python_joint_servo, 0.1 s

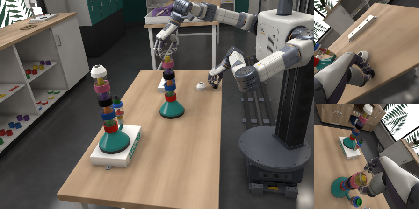R joints 110 1 -88 48 -100 76 -141, 704 47 332, 0 0 -100, 98 18 0, 51, tips 15 14 124, 24 80 125, 6 80 126, -10 41 61, -22 39 56. L joints 72 8 -95 119 34 -88 84, 378 -116 28, -1 -1 -100, -89 46 0, 6, tips 15 -36 124, 24 -57 125, 6 -57 125, -10 -43 56, -22 -42 51. Torso joints 543. Camera 1014 1243 756, -17 -85 -49, -96 24 -10
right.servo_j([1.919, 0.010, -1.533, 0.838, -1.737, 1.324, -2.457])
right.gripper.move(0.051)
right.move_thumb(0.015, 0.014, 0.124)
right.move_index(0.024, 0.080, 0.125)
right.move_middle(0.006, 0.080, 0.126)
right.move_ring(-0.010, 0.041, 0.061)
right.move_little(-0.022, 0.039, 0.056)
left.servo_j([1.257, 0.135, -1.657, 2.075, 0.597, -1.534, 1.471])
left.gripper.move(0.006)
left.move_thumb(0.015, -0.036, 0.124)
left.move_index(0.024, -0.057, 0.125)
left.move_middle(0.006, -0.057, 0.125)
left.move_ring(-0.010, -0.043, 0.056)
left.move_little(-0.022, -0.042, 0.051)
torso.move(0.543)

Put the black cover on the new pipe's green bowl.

right.move_index(0.024, 0.079, 0.125)
right.move_ring(-0.010, 0.041, 0.064)
right.move_little(-0.021, 0.039, 0.059)
left.gripper.move(0.000)
left.move_thumb(0.016, -0.044, 0.122)
left.move_index(0.023, -0.054, 0.125)
left.move_middle(0.006, -0.053, 0.123)
